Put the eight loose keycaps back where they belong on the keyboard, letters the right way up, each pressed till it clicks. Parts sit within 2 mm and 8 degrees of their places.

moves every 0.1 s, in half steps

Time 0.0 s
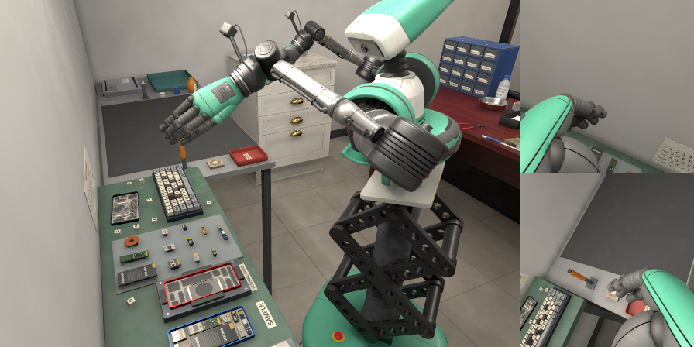C529 R508580566452550428440541569096t515488623i521606624m504606625r487607622l472604602e612590617 L461570430434568532547505588096t515512623i521394624m504394625r487393622l472396602e561565379

hold
Rm500498500
Ri498500500m500481499r500489501l500498501
Ri496500500m500456485r500458494l502476507
Ri495500500m502445462r502437467l506446496
Rm502459456r503450448l507439468
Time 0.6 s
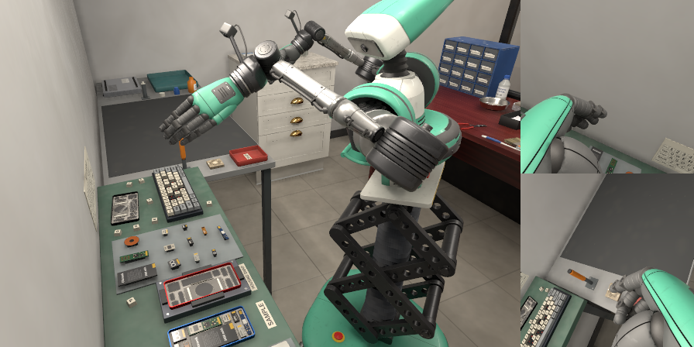C529 R508580566452550428440541569076t515488623i517605624m505552599r488550602l476562605e612590617 L461570430434568531547505588096t515512623i521394624m504394625r487393622l472396602e561565379

Ri498500500m502483469r502477457l505462455
Rl501489465
Rm500499494l500500486
Rm500500496r500500498l500502495
R502494499r500500498l500501497 L502494499e504490500
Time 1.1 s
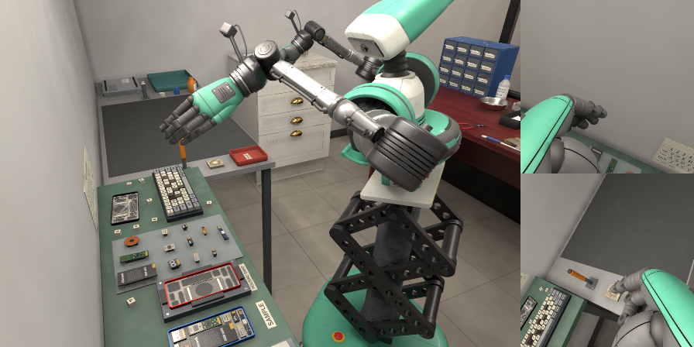C529 R508580566452550428440541569072t515488623i515605624m506544575r490539570l478539562e612590617 L461570430434568532547505588096t515512623i521394624m504394625r487393622l472396602e561565379

R502484499r500500498e498490496 L502484499e512470501
R502470499501500502500r500500498e499480494 L504470498e516450501
R504458498l501500499e501468493 L504460498501500502500e513440500
R504450498e500458491 L504450498e511436499
R502446499r500501499e498456490 L502446499e504438500
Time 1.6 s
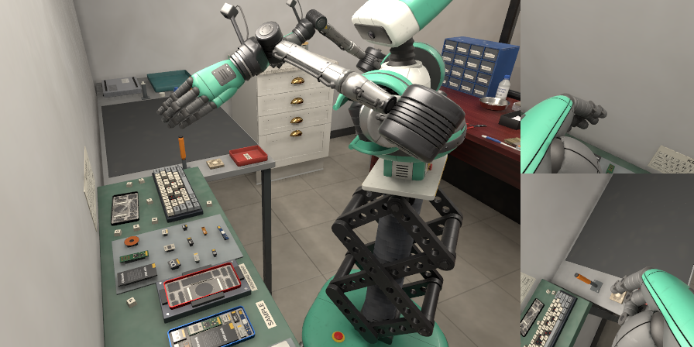C529 R509569566451550428440540569072t515488623i515605624m506544575r490539567l479539560e612583615 L462559430433568532547505588096t515512623i521394624m504394625r487393622l472396602e564553379

R500454500e500458491 L500454500e502444499
R498460501r500501499e503460492 L498462501e501448497
R498462501e506460493 L498460501e501448497
R500460500e504458494 L500458500e501448497
R500460500e504458494 L500460500e501448497
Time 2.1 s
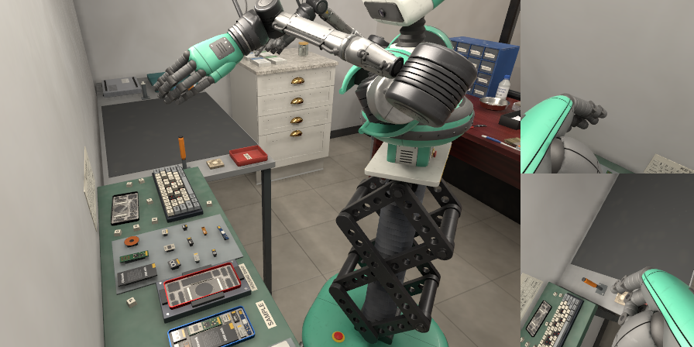C529 R509558566452550428440540569072t515488623i515605624m506544575r490540566l479539560e613571613 L462548430434568532547505588096t515512623i521394624m504394625r487393622l472396602e564538378

R498458501e504456494 L500458500e500448500
R498460501e504458494 L498460501e500448500
R500462500e502460495 L498460501e500450500
R501462502e502462495 L500462500e500450500
R499462503e502460495 L500460500e500448500
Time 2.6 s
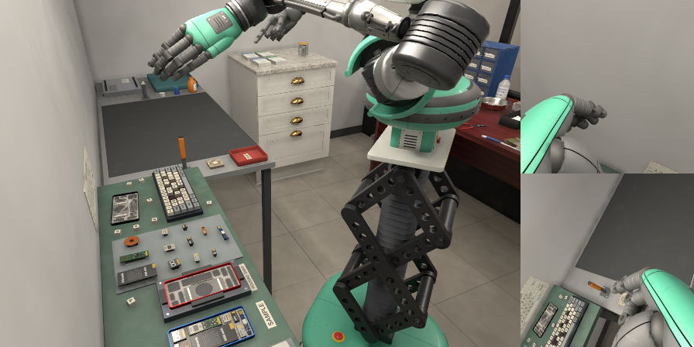C529 R509547566452550428440540569072t515488623i515605624m506544575r490540566l479539560e614560612 L462537430434568532547505588096t515512623i521394624m504394625r487393622l472396602e565524378

R498460501e502456495 L499462503499500498500e501444502
R500468500e505462496 L499468503e503446503
R500482500499500498500e505474496 L498480501e505458502
Le504476500
hold
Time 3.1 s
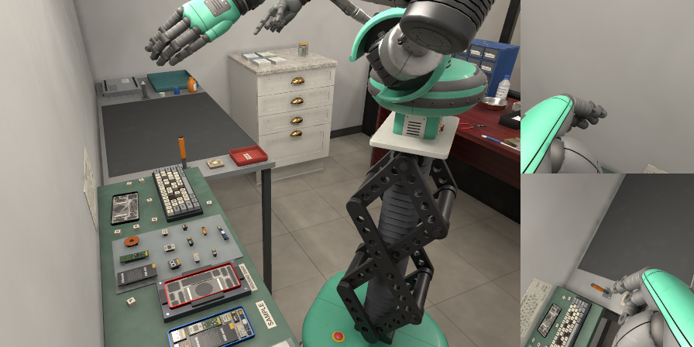C529 R509541566452550428440541569072t515488623i515605624m506544575r490540566l479539560e615552611 L461531430434568531547505588096t515512623i521394624m504394625r487393622l472396602e565512378

hold
hold
R500496500
hold
B502502505
R500498500 B505505514
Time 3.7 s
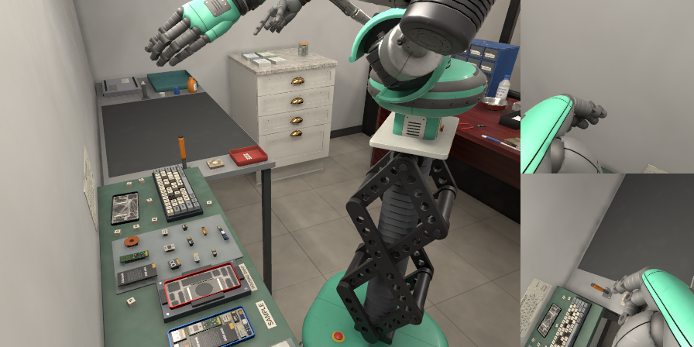C529 R508541566452550428440541568072t515488623i515605624m506544575r490540566l479539560e614552611 L462531430434568531546505588096t515512623i521394624m504394625r487393622l472396602e565512378

B509508525
B512512535
B516516544
B518519552
B521521559
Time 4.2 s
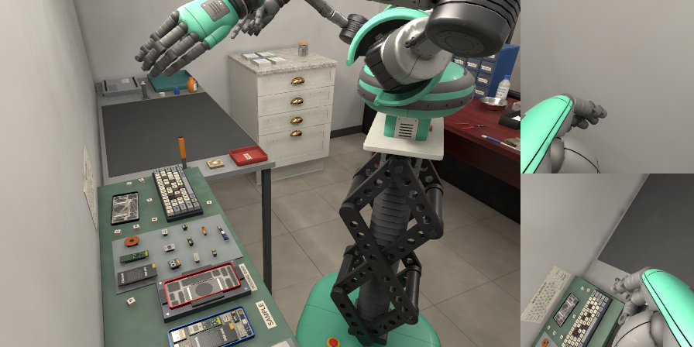C529 R488541549463550422431541559072t515488623i515605624m506544575r490540566l479539560e587552608 L462531407430568521533505594096t515512623i521394624m504394625r487393622l472396602e572512371

B523523565
B524525571
B525527576
B527529578
B527529579
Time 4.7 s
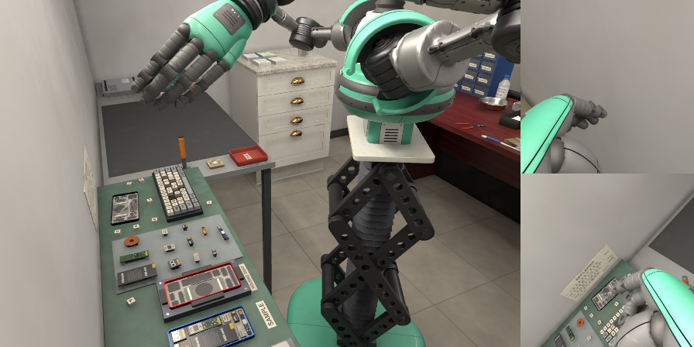C529 R459541508486550415417541538072t515488623i515605624m506544575r490540566l479539560e537552592 L471531365427568502507505600096t515512623i521394624m504394625r487393622l472396602e587512359

B527529579
B526528579
B526527576
B524526572
B523524566
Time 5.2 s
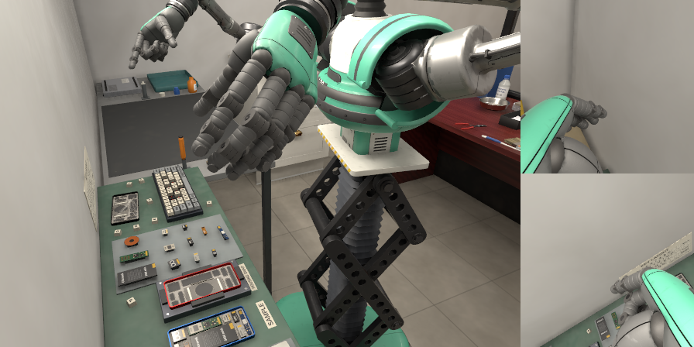C529 R440541457511550414410541513072t515488623i515605624m506544575r490540566l479539560e492552560 L494531324430568481478505597096t515512623i521394624m504394625r487393622l472396602e606512352

B521522560
B519519553
B515515544
B512512535
B509509526
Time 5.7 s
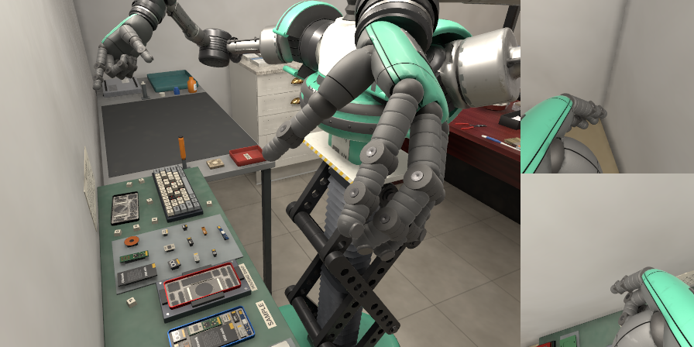C529 R436541424526550418409541497072t515488623i515605624m506544575r490540566l479539560e468552534 L513531302434569469461504592096t515512623i521394624m504394625r487393622l472396602e620512351

B506505516
hold
hold
hold
hold
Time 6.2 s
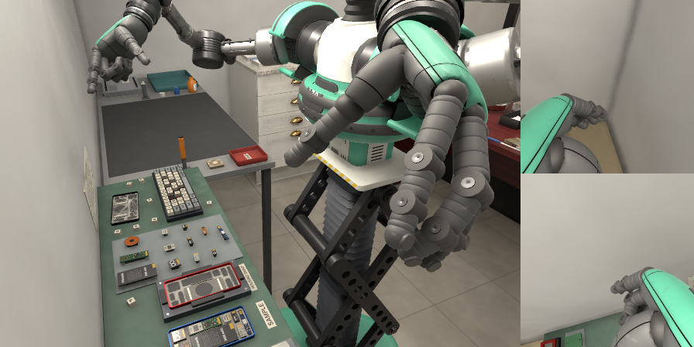C529 R437541418529550418409541493072t515488623i515605624m506544575r490540566l479539560e465552529 L518531299435568466457505590096t515512623i521394624m504394625r487393622l472396602e621512351

hold
hold
hold
hold
hold
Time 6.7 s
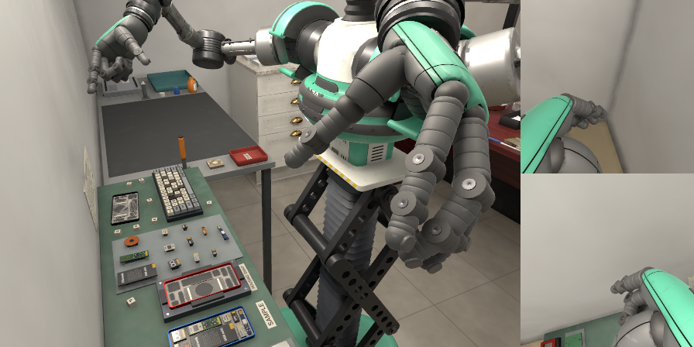C529 R437541418529550418409541493072t515488623i515605624m506544575r490540566l479539560e465552529 L518531298435568466457505590096t515512623i521394624m504394625r487393622l472396602e621512351

hold
R503500497500498500500
R513500490497494499500
R524500480494488496500e500500500
R534500473489482496500e500498500
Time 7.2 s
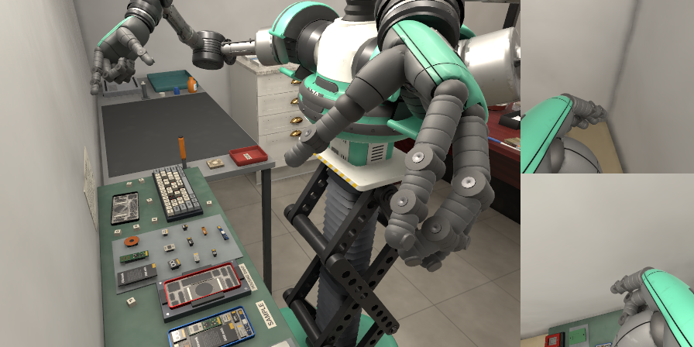C529 R439541416532549419410541489072t515488623i515606624m506544575r490540566l479539560e465552529 L518531299435568466457505590096t515512623i521394624m504394625r487393622l472396602e621512351

R545500468486478493500e500498500
R558498463482474490500e499500498
R567494458477472488500e498500496
R572490456474470486500e498500496
R573486458470470483500e497500495
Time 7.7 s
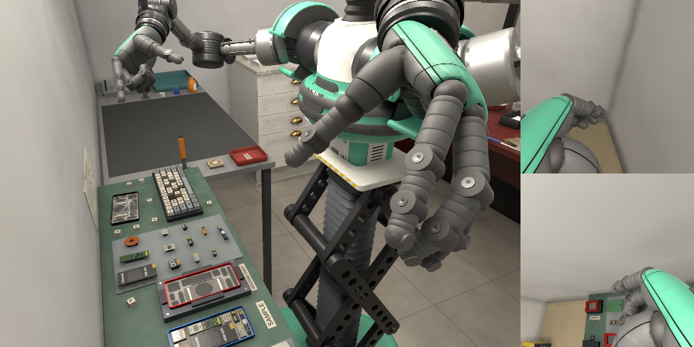C529 R457540405557529423421545459072t515488623i515606624m506544575r490540566l479539560e464552528 L518531299435568466457505590096t515512623i521394624m504394625r487393622l472396602e621512351

R575478461466474478500e498498496
R570476466463478473500e498502496
R558470469462484469500e497500495
R545468473460492466500e498498496
R524472476461500463500e498500496
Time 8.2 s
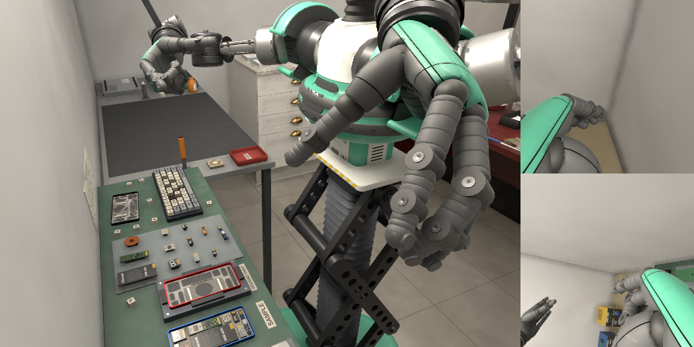C529 R475531395572487432442542431072t515488623i515606624m506544575r490540566l479539560e464552527 L518531299435568466457505590096t515512623i521394624m504394625r487393622l472396602e621512351

R501482478466510459500e498502496
R479498479473522455500e498504496
R459516482482534456500e498502492
R442542485491542456500e497500495
R430572492504550456500e498498496
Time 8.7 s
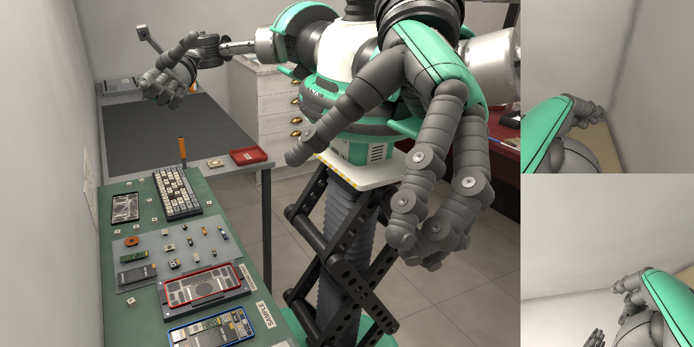C529 R466531390542448426443548434072t515488623i515606624m506544575r490540566l479539560e463552525 L518531299435568466457505590096t515512623i521394624m504394625r487393622l472396602e621512351

R425600504517556459500e498496496
R424628517529560462500e497496495
R432652534541560466500e497496493
R448668555554556469500e497494495
R466676575564552473500e497496495
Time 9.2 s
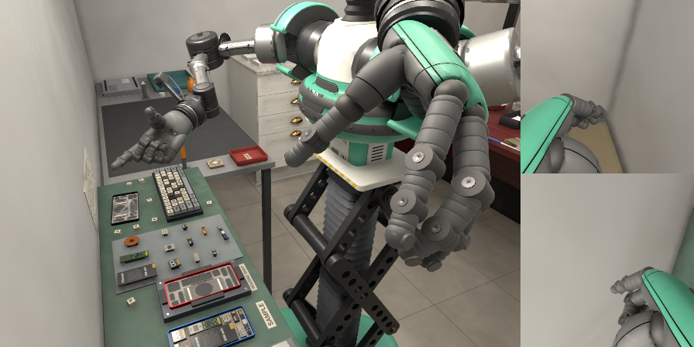C529 R446568396480470407441580487072t515488623i515606624m506544575r490540566l479539560e463552524 L518531299435568466457505590096t515512623i521394624m504394625r487393622l472396602e621512351

R484674595572546476500
R502664614578540478500
R519646628580534479500
R531626635581526480500
R538602636581520480500e497496493
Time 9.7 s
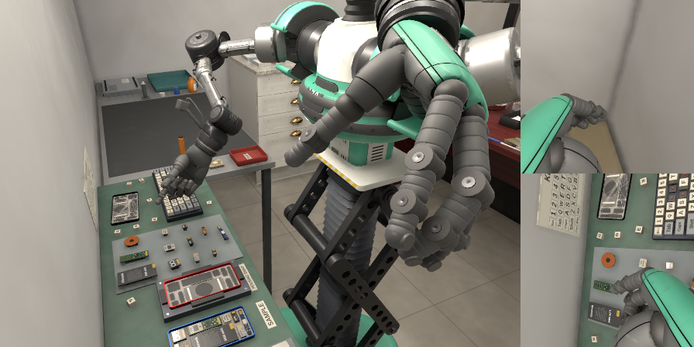C529 R446614428450541424465571561072t515488623i515606624m506544575r490540566l479539560e463552524 L518531299435568466457505590096t515512623i521394624m504394625r487393622l472396602e621512351

R544578634577516480500e496492491
R545556627570512481500e497494493
R544538616565508483500e497498495
R541524600559504484500e497500495
R535510585551502486500e497496495
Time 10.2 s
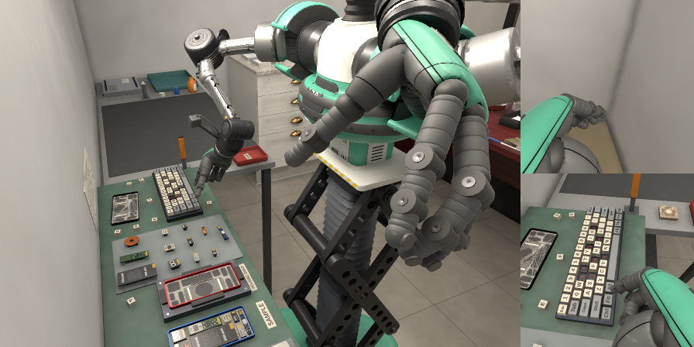C529 R459630463456584470480524595072t515488623i515606624m506544575r490540566l479539560e462551523 L518531299435568466457505590096t515512623i521394624m504394625r487393622l472396602e621512351

R529504568541502488500
R521500550531502490500
R513498534521502493500
R506498517
R503500505504500500500
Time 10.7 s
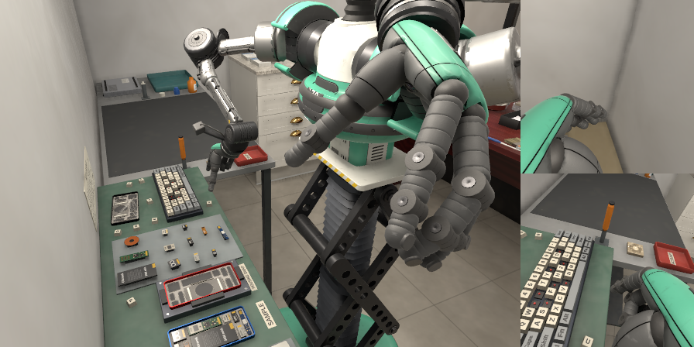C529 R465631476463593492482501598072t515488623i515606624m506544575r490540566l479539560e462551523 L518531299435568466457505590096t515512623i521394624m504394625r487393622l472396602e621512351

hold
hold
hold
R499500498497502499500
R496500495496508500500
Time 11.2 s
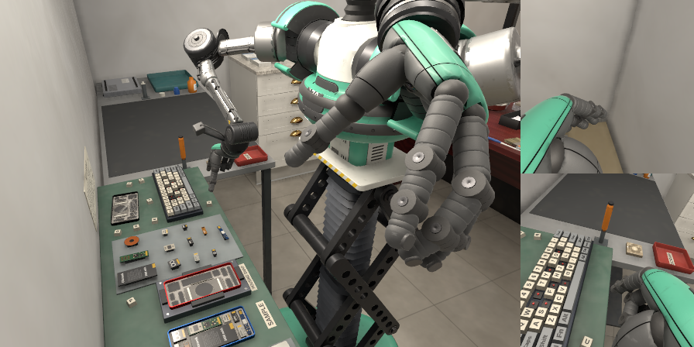C529 R465631476463593493483501599072t515488623i515606624m506544575r490540566l479539560e462551523 L518531299435568466457505590096t515512623i521394624m504394625r487393622l472396602e621512351

R488502488491518504500
R479506479485530507500
R474506472479542507500e502518499
R467506467474552510500e505528502
R462508465471564509500e507532501
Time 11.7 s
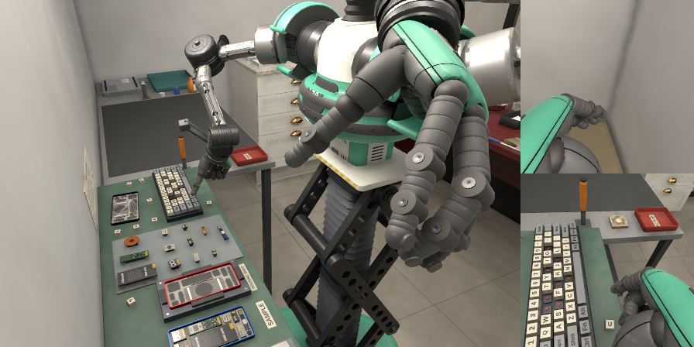C529 R457632469454588493520518596072t515488623i515606624m506544575r490540566l479539560e462555522 L518531299435568466457505590096t515512623i521394624m504394625r487393622l472396602e621512351

R459508464468576508500e506532499
R457506465468588506500e509536500
R456504467466598502500e511536506
R454502473469604499500e514536507
R455502479471608494500e516540506
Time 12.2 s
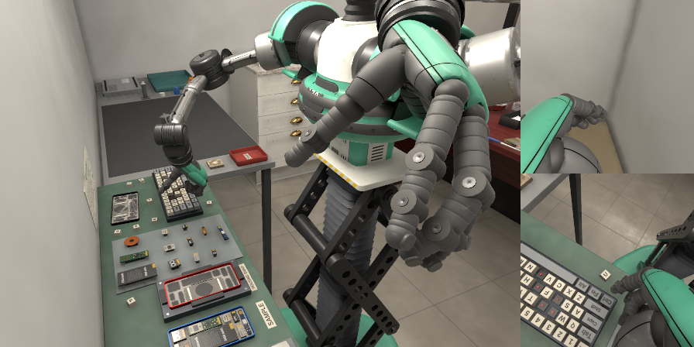C529 R445634461453588511584540536072t515488623i515606624m506544575r490540566l479539560e465565522 L518531299435568466457505590096t515512623i521394624m504394625r487393622l472396602e621512351

R458502484474612488500e518536510
R459502492479614483500e518534511
R460500499481610478500e519534513
R460500505484604474500e520532515
R463500510487596471500e519528513
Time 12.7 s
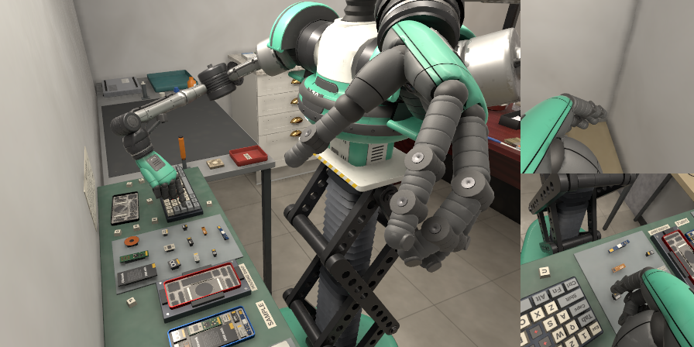C529 R436634461494597525576520439072t515488623i515606624m506544575r490540566l479539560e470574524 L518531299435568466457505590096t515512623i521394624m504394625r487393622l472396602e621512351

R466500513488584470500e519524513
R470500516490572474500e517520512
R474500516494558477500e515516509
R482500513495544480500e511512506
R488500508496528486500
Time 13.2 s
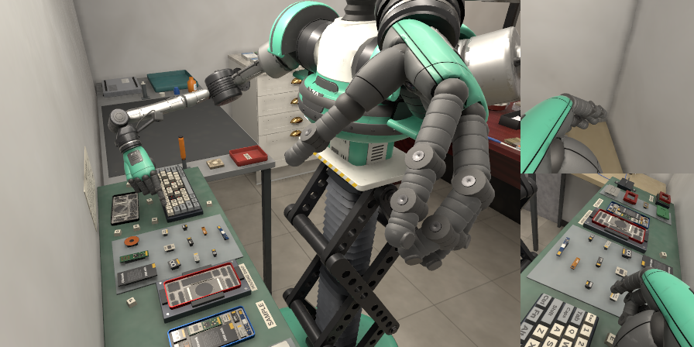C529 R430635464528595511533501405072t515488623i515606624m506544575r490540566l479539560e474580526 L518531299435568466457505590096t515512623i521394624m504394625r487393622l472396602e621512351

R493500503497514495500
hold
hold
hold
R482516490t500502501i500498501
R461534478500500500500t500507502i500493502
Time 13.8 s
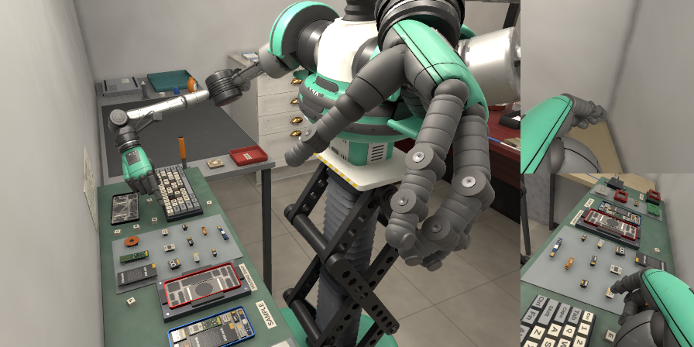C529 R428636464529595509529500404072t515488623i515605624m506544575r490540566l479539560e474580525 L518531299435568466457505590096t515512623i521394624m504394625r487393622l472396602e621512351

R452540472t500512501i500488501
R455536474t500512501i500488501
R475522483t500509499
Rt500507499i499491499
Rt500508500i500491500
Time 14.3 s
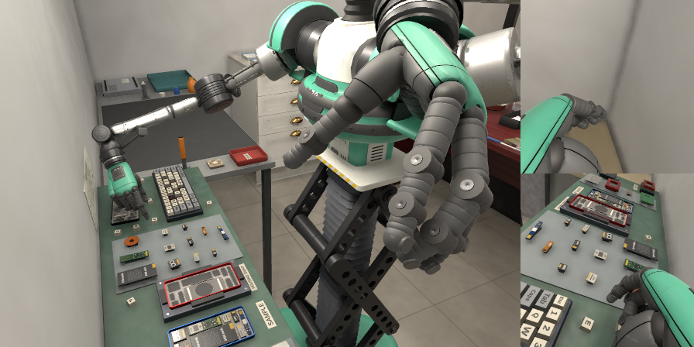C529 R420643459530595509529500404049t515503625i515590626m506544575r490540566l479539560e468579509 L517531298436568466457505590096t515512623i521394624m504394625r487393622l472396602e621512351

R501498502t500512500i500490499
Rt500512500i500489500
Rt500510500i500488500
Rt500509500i500489500
R500500500t500509500i500495500
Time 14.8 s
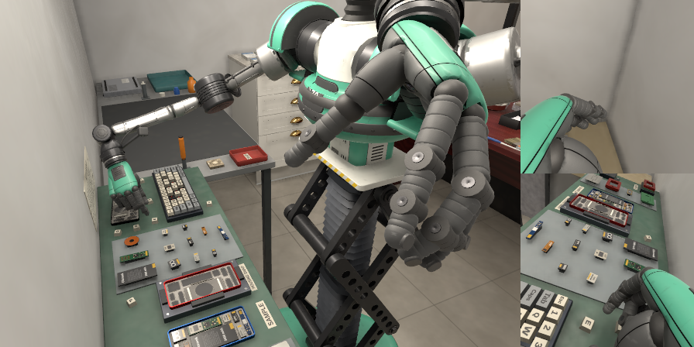C529 R420643459530595509529500404023t515519624i515571626m506544575r490540566l479539560e469579509 L518531299435568466457505590096t515512623i521394624m504394625r487393622l472396602e621512351

Rt500499500i500497500
R504504500500502500500t501504499i501492499m500500498r500500498l500500498
R506506499t500503500i500498500m500500499r500500499l500499500
R508508498t500504499i500497499l500499500
R508508498t500507499i500495499m500500498r500501498l500500498
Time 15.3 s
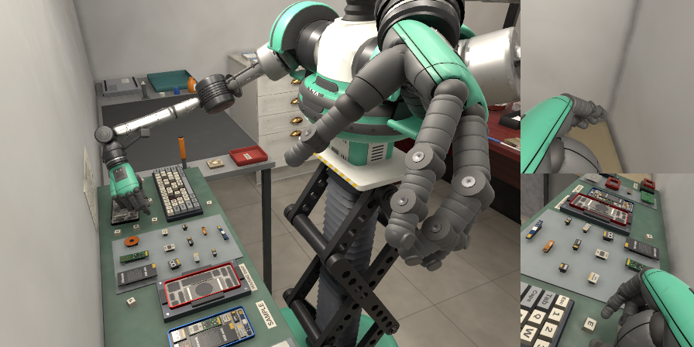C529 R421644459530595509528500404014t515525624i516565625m506544573r490540565l479539559e469580510 L518531299435568466457505590096t515512623i521394624m504394625r487393622l472396602e621512351

R507508501t500499500i499501500m500500501r500500501l500500501
R507508501t500503500i500498500m500499500r500500499l500501500
R509508500t500498501i499505501m500500502r500500502l500500502
R508508498r500500501
R508508498500502500500
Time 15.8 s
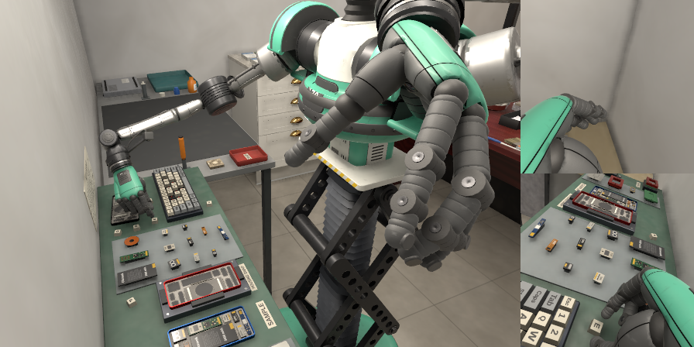C529 R423647459530595509528500404013t515527624i515566625m506543574r490540566l478539560e471582512 L518531299435568466457505590096t515512623i521394624m504394625r487393622l472396602e621512351

R508508498i500501500
R506508499t500503500i500497500
R503508497t501507498i501493498m500500498r500500498l501500498
R500510496t500502500i500498500m500499500r500500499l501500500
R500510496i500501500m500500501r500500501
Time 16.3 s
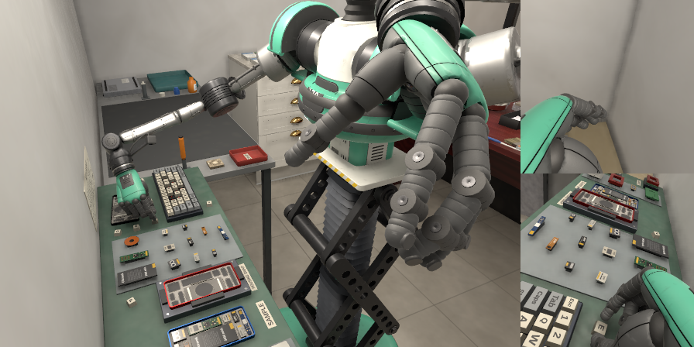C529 R424649458530595509528500404007t516531623i516563625m506543573r490540565l479539559e471583511 L518531299435568466457505590096t515512623i521394624m504394625r487393622l472396602e621512351

R500508496t499497501i499503501m500500501r500500501
R500510496
R499510494
R499510494t500501500i500499500
R500508496
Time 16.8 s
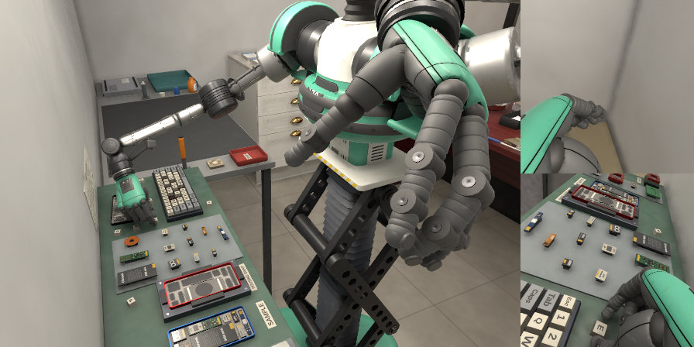C529 R424652456530595509528500404011t515528624i515566626m506543574r490540566l479539560e471583509 L518531299435568466457505590096t515512623i521394624m504394625r487393622l472396602e621512351

R500508496
R501500502
hold
Rt499502500
hold
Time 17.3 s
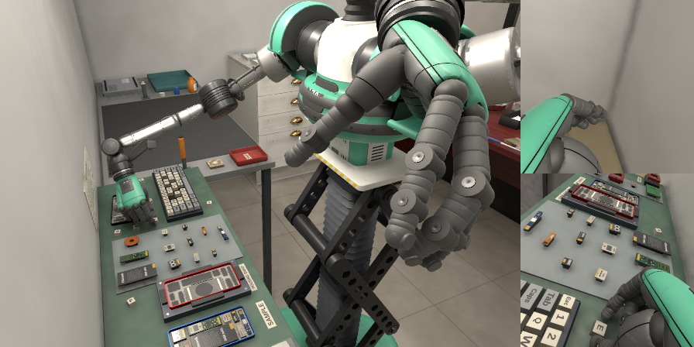C529 R424652456530595509528500404010t516529625i515565626m506543574r490540566l479539560e471583509 L518531299435568466457505590096t515512623i521394624m504394625r487393622l472396602e621512351

hold
hold
Rt499506500i500494500
R500500500t500506500
Rt500507500i501494500
Ri501496500
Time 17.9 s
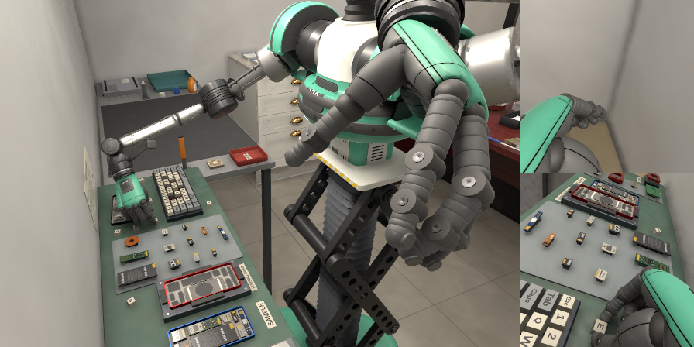C529 R424652456530595509528500404004t515533625i516560626m506543574r490540566l479539560e471583509 L518531299435568466457505590096t515512623i521394624m504394625r487393622l472396602e621512351

Rt500506498i501495498m500500499r500500499l500500499
Rt500509497i501492497m500500497r500500497l500500497
hold
Rt500508498i501493498m500500497r500500497l501500497
Rt500507499i501494499m500500497r500500497
Rm500500497l500501498
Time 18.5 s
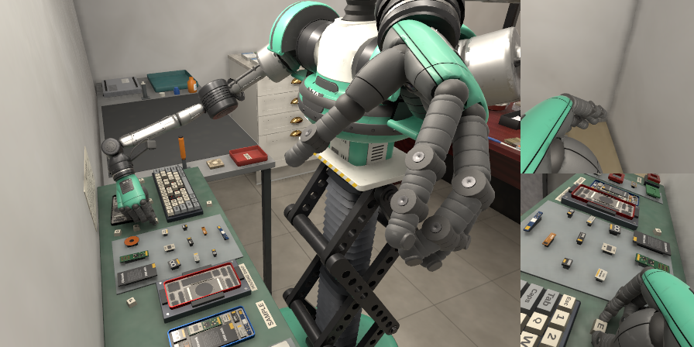C529 R424652456530595509528500404003t515534625i516559626m506544571r490540563l479539556e471583509 L518531299435568466457505590096t515512623i521394624m504394625r487393622l472396602e621512351

Rt500507498r500501498
R501488502i501493498
R501464502m500500499
R506448513500498500500t501506498
R516448535500494500500
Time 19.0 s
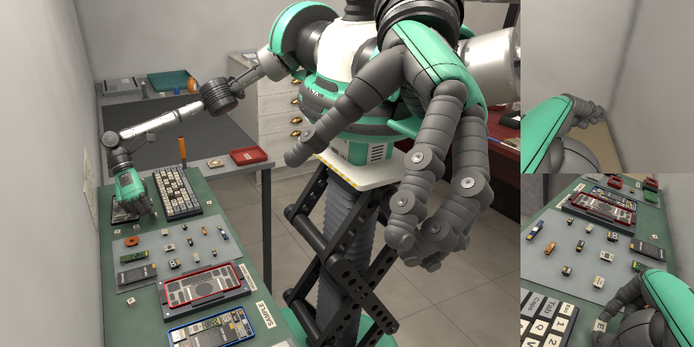C529 R425646457529595509528500404003t515534625i516559626m506544568r490541560l479540555e472582514 L517531299435568466457505590096t515512623i521394624m504394625r487393622l472396602e621512351

R527464558500492500500
R537490576500492500500
R534508575499494498500t501508498
R525514555499496498500i501492498
R514510531i500493498m500500499r500501499l500501499
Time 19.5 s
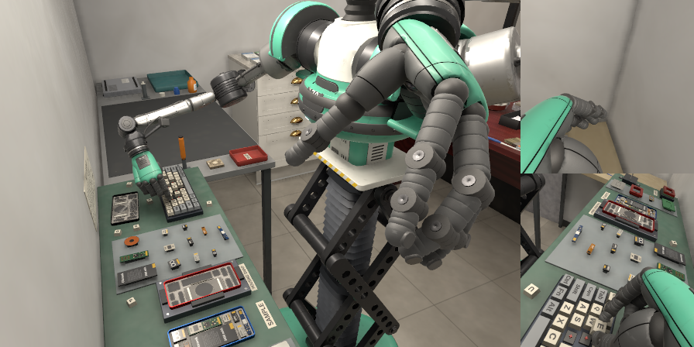C529 R433643474528595510534500406003t515534625i516559626m506544568r490541560l479540555e478582531 L518531299435568466457505590096t515512623i521394624m504394625r487393622l472396602e621512351

Rt501507498i500494498
Ri501494498
Rr500500501l501500501
R500500500m500500501
R501502502
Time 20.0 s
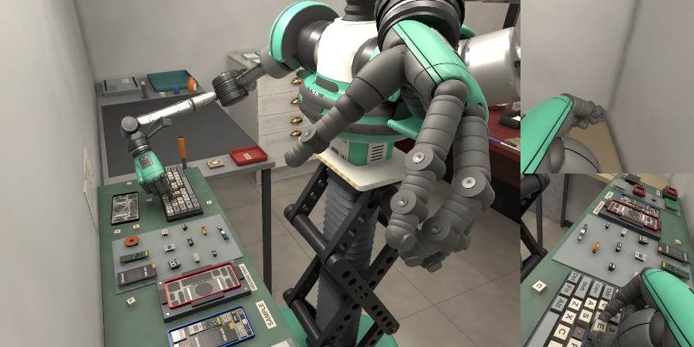C529 R433644476529595511534500406003t515534625i516560626m506544567r490542560l479541555e479582532 L518531299435568466457505590096t515512623i521394624m504394625r487393622l472396602e621512351

R500502504
R500504504
R500506500
R501506497
R500500500
